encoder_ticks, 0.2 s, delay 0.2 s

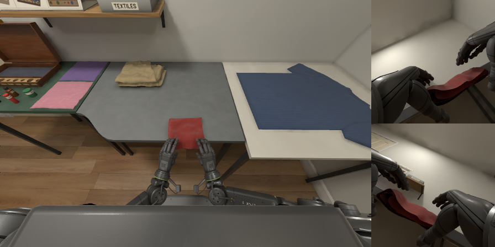R joints 7 41 -78 111 -102 -68 125, 366 -58 -6, 88 34 -34, 36 0 93, 76, tips 12 -5 105, 18 83 105, 4 84 105, -11 84 102, -23 81 89. L joints -19 26 -44 109 -127 -43 137, 367 44 -8, 87 -34 -35, -37 0 -93, 76, tips 12 5 104, 18 -84 105, 3 -84 105, -10 -84 102, -23 -82 89. Torso joints 607. Base. Head 0 54. Camera 123 0 527, 58 0 -81, 0 -100 0
2129,2509,1159,3306,891,1276,3471,76,12,-5,105,18,83,105,4,84,105,-11,84,102,-23,81,89,1833,2343,1543,3294,605,1561,3609,76,12,5,104,18,-84,105,3,-84,105,-10,-84,102,-23,-82,89,607,0,0,2048,2049,2667

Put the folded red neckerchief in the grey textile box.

2151,2503,1173,3288,910,1296,3483,76,12,-5,105,18,84,106,4,84,106,-11,84,102,-23,83,88,1866,2334,1549,3275,617,1575,3614,76,12,5,104,18,-84,106,3,-84,105,-10,-84,102,-24,-84,88,607,0,0,2048,2049,2667
